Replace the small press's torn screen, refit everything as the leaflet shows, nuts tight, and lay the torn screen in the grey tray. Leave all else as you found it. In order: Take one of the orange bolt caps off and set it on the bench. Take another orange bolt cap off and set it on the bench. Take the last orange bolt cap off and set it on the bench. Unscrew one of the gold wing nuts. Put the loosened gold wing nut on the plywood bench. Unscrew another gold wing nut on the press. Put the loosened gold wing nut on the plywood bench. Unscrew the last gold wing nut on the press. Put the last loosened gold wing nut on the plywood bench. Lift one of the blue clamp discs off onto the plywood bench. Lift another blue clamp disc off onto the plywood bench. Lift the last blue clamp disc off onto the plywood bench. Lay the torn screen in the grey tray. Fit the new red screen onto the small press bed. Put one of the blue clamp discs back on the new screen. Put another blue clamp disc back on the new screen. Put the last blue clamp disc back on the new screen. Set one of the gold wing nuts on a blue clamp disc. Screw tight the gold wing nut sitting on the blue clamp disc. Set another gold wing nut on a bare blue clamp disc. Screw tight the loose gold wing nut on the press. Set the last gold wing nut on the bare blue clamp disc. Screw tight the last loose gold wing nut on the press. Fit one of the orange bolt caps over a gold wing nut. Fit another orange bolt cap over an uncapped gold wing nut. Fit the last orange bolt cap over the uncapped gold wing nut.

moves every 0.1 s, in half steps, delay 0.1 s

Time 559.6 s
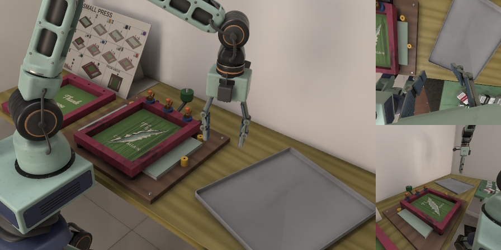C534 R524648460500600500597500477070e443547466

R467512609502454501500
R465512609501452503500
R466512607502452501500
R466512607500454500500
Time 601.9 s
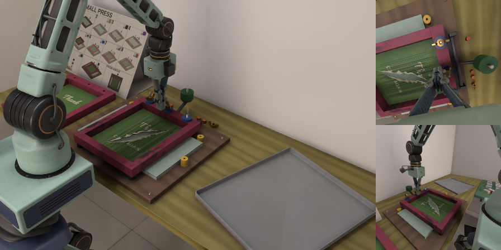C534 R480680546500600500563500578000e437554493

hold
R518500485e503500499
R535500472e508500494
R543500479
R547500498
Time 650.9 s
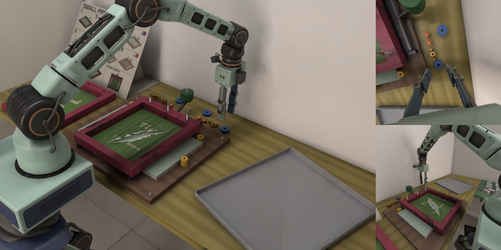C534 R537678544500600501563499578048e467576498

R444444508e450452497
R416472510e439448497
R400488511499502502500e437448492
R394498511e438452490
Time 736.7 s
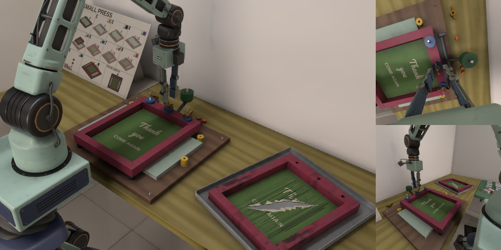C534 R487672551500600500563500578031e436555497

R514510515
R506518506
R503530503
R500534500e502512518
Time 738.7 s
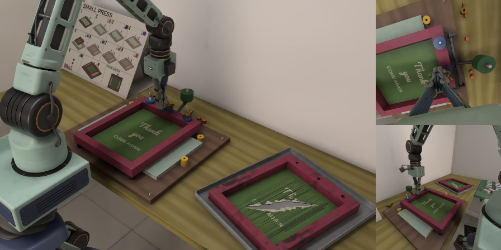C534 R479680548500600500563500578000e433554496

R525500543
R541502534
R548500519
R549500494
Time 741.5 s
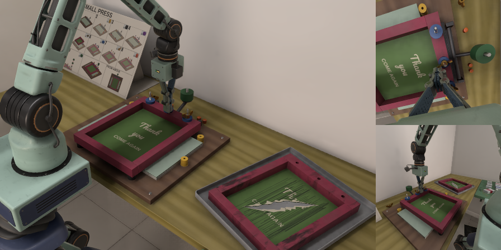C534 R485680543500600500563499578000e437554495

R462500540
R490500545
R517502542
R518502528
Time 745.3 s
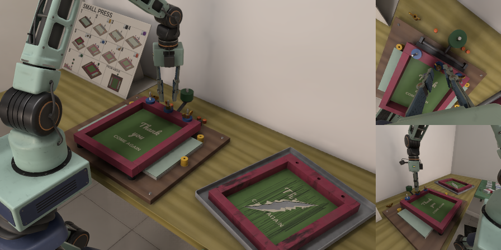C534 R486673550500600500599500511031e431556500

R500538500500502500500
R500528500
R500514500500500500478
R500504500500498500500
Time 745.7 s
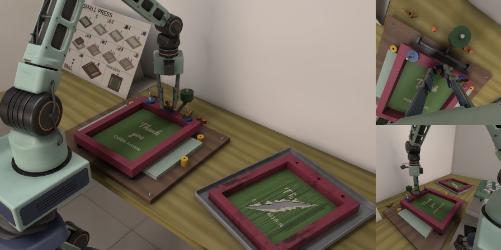C534 R486680550500600500600500510031e433558502

R500500500500496500500
hold
hold
hold
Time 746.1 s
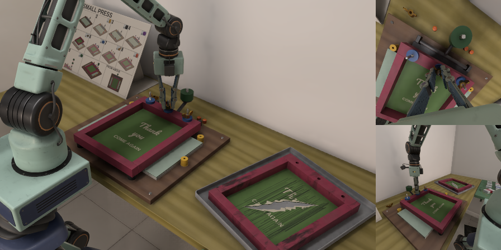C534 R486680550500600500599500511017e433558503

R500498500500506500500
R500498500500534500500
R500498500500562500500
R500498500500576500500e479506518
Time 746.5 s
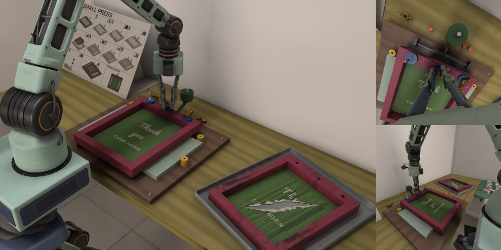C534 R486680550500600500600500494017e433558503

R498498499500578500500
R497498501500578500500
R497498501500578500500
R497498501500580500500
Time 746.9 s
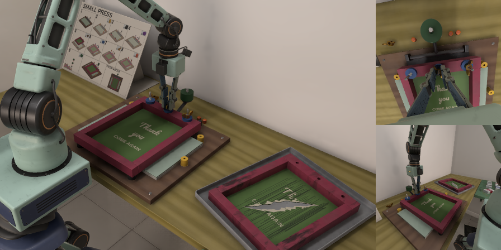C534 R486680550500600500580500440017e429560507

R497498501500580500500
R497498501500580500500
R497498501502576501500
R497498501502550501500e485508514
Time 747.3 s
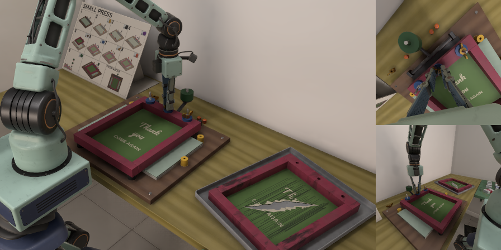C534 R486680550500600500530500405017e425561510

hold
hold
hold
R497498501500508500514
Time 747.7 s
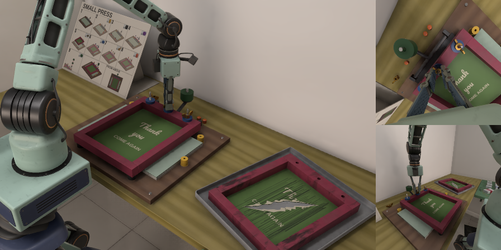C534 R486680550500600500523500403017e423562511

hold
hold
hold
R502494501
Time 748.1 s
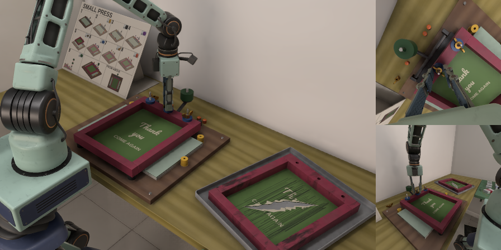C534 R486680550500600500520500402032e423562511

R500482500
R500466500
R500450500
R497450508500494500500
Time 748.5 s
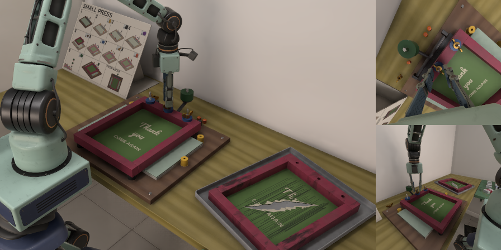C534 R486675550500600500520500402032e422561510

R492464523500486500500
R488480534500470500500
R487490538500444500500
R488496540500428500500
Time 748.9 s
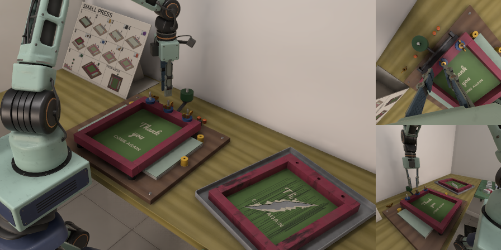C534 R484668555500600500536500407032e421559507

R486498546500422500500
R484500552500422500500
R482500555500422500500
R482500555500422500500
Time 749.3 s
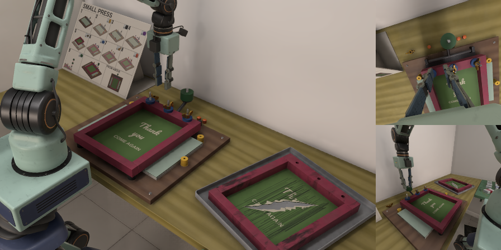C534 R481667565500600500582500443032e424560509

R480500555500422500500e508518520
R482500555500422500500
R480500556500420500500
R482502555502422501500
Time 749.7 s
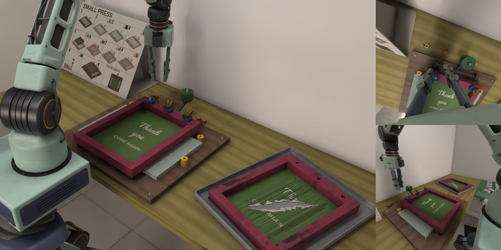C534 R476667578500600499600500499032e426564513

R483502553502422501500
R484506550500422500500
R486514544500422500500
R486530540502432501500
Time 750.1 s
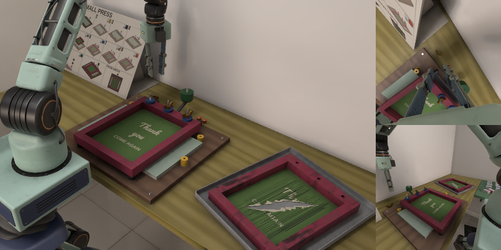C534 R473668589500600499584501555032e430569517

R488548538502452501500
R489570530502474501500
R494592517
R498590506501498498500e499536525
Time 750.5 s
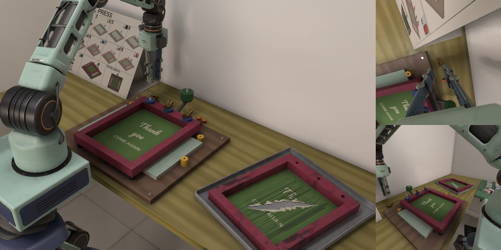C534 R470681596499600499563501578032e433577523

R499564502e498526518
R500536500e499512508
R503514499e501504503
hold
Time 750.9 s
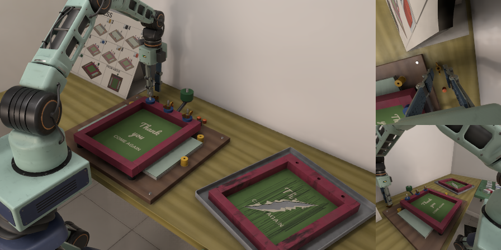C534 R470693596500600499562500578032e434583527

hold
hold
hold
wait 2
R500508500
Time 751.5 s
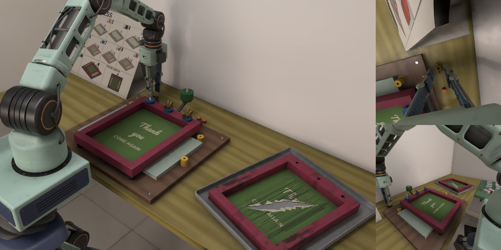C534 R470693596500600500563500578032e434583527

R500518500
R500526500500502500500
R500526500
R500520500
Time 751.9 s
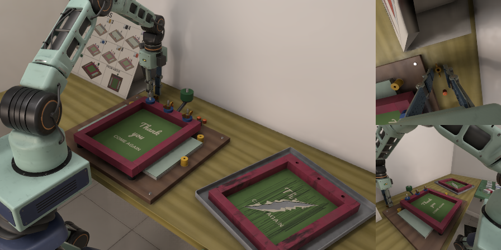C534 R470697596500600500563500577032e434585528

R500510500502500501477
hold
R500500500500498500500
hold
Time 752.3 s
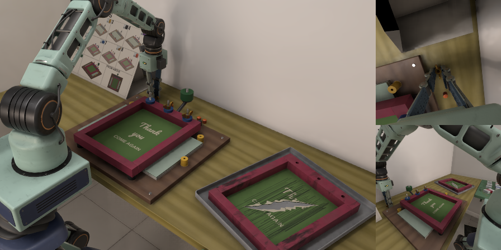C534 R470699596500600500563500577018e435586528

hold
hold
R500498500
R500480500
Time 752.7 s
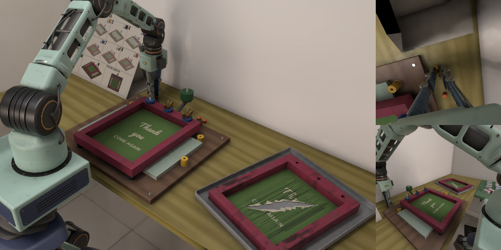C534 R470699596500600500563500578017e435586528

R500454500
R501426498
R501406498
R501398492
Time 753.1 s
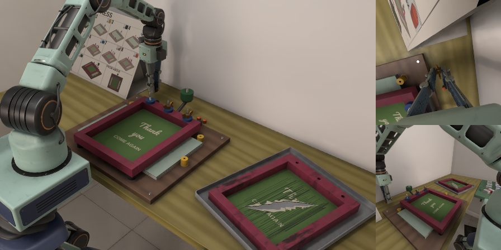C534 R470687596500600500563500578017e434582526

R502404482
R510424455
R515450429e488442449
R518474413
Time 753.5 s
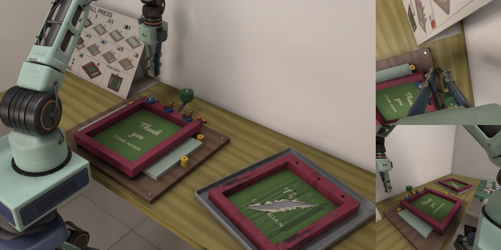C534 R472669589500600500563499578017e432571518

R516492412
R514500431
R508500454
R503500480
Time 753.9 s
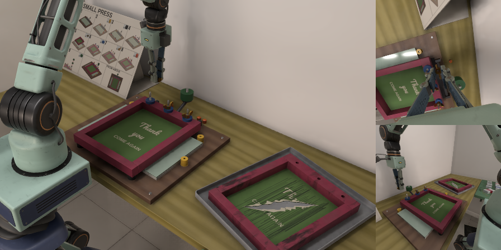C534 R475667572500600501563499578017e431559505

R502502494
hold
R500500500
hold
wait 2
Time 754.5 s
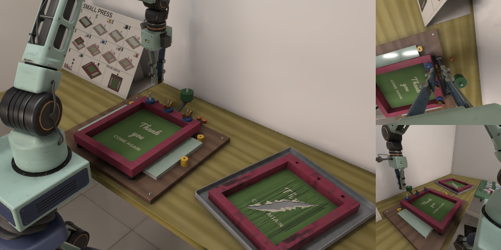C534 R475667571500600500563500578017e431559505

R486500485
R473504469
R469510463
R473518469
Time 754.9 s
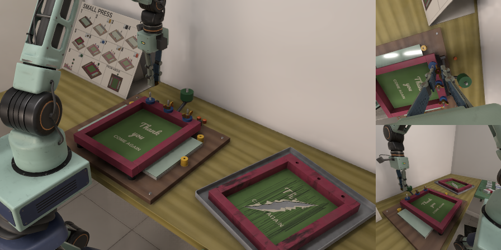C534 R472667567500600500563500578017e429557502

R485520482
R496518494
R500520500
R502522501
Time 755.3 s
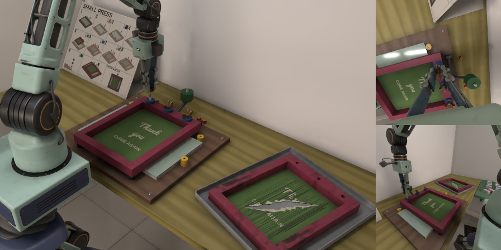C534 R469672563500600500563500578017e428555500

R500514500
hold
hold
hold
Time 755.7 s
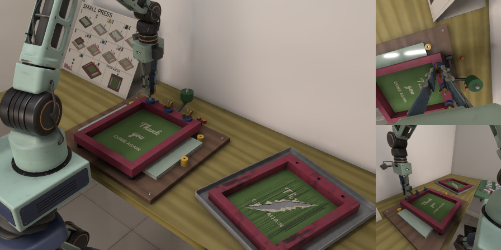C534 R469674563500600500563500578017e428556502

R502516501
R500530500
R500528500
R500516500
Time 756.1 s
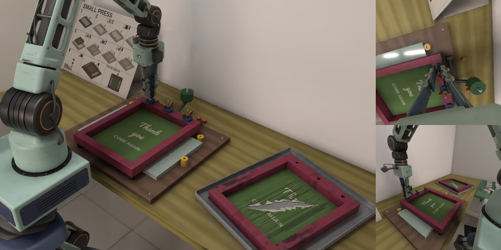C534 R469678563500600500563500578017e429557503

hold
hold
R499504502500500500514
hold
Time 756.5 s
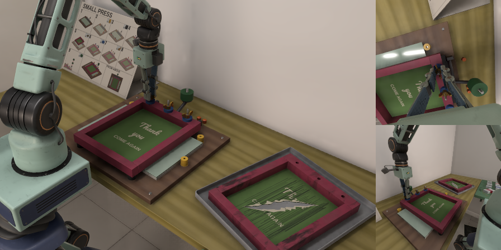C534 R469679563500600500563500578020e430558504

hold
hold
R501496498
R501480498
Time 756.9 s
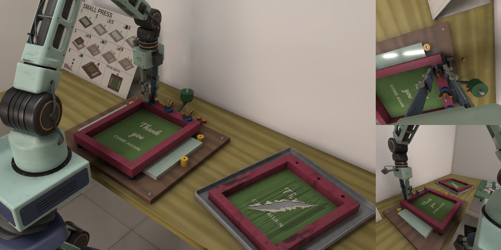C534 R469680563500600500563500578031e430558504

R500464500
R503462503
R506470506500500500469
R515484516
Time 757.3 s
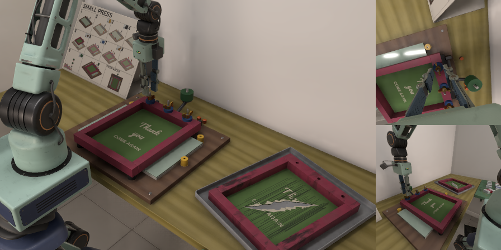C534 R469673564500600500563500578031e429556502

R523496525
R518506521e506518524
R510512512
R503524503
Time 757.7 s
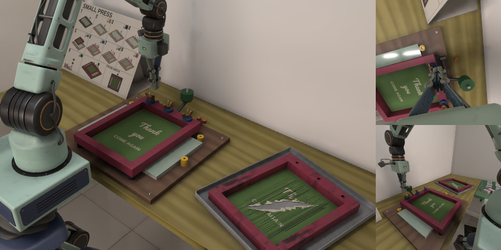C534 R473672568500600500563500578000e430558504

R502534501
R500532500
R500522500
R500510500
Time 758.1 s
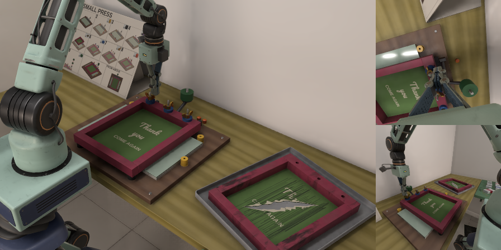C534 R473679568500600500563500578000e431561507

R500504500
hold
hold
R513500481
R524500464
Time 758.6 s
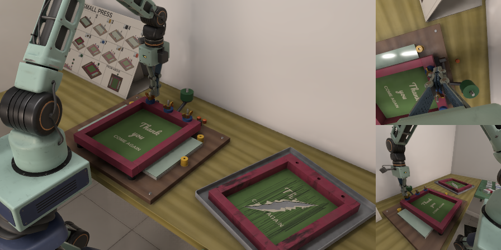C534 R473680568500600500563500578000e431561508

R507500456
R479500457
R462500459
R456500469
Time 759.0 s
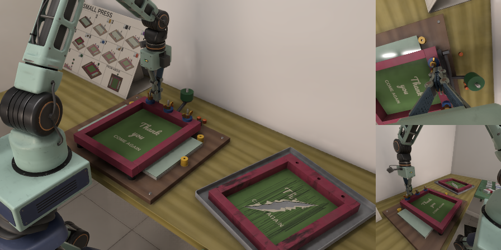C534 R473680559500600501563499578000e430556501

R454500498
R455500524
R462500540
R474500548
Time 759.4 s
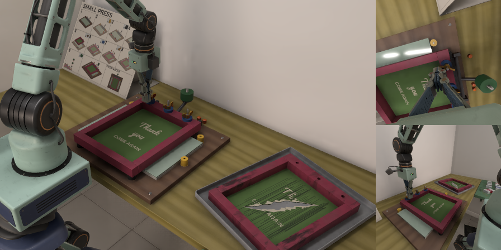C534 R465680558501600500563499578000e427555500

R502500547
R526500545
R543500534
R548502521
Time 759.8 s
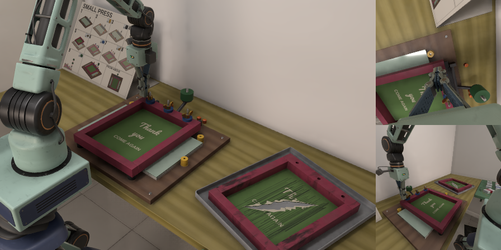C534 R464680568500600500563500578000e428559506

R547502493e517510506
R544500471
R533500456
R516500450
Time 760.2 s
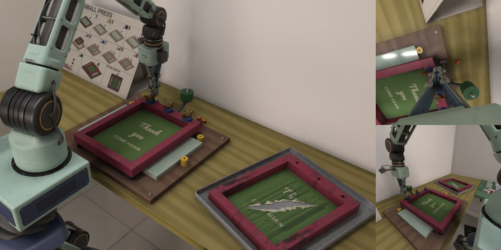C534 R474680568500600500563500578000e432561508

R490500452
R469500457
R455500471
R452500491
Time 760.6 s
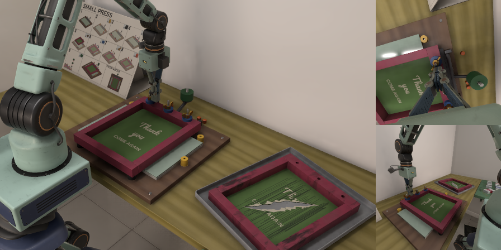C534 R473680558500600501563499578000e431557501

R453500513
R457500531
R474500544
R497500550
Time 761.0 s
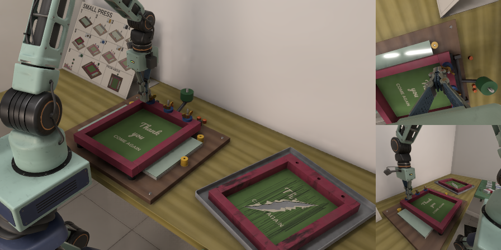C534 R463680559500600500563499578000e426555501

R519500549
R531502543
R543500522
R549500499
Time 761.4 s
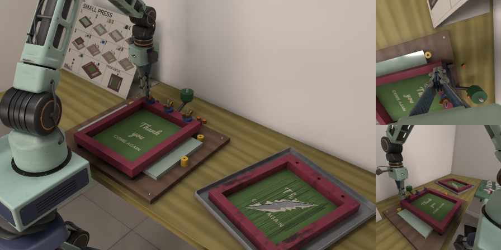C534 R466680569500600500563500578000e429560507

R550500478
R543502464e512496490
R519500454
R492500452
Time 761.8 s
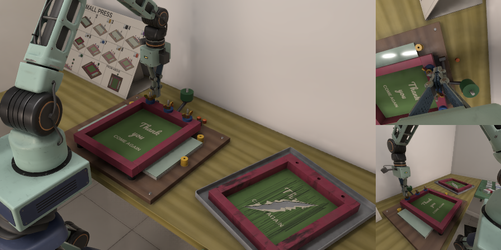C534 R475680566500600500563500578000e433561507

R475500451
R464500459
R455500484
R452500510
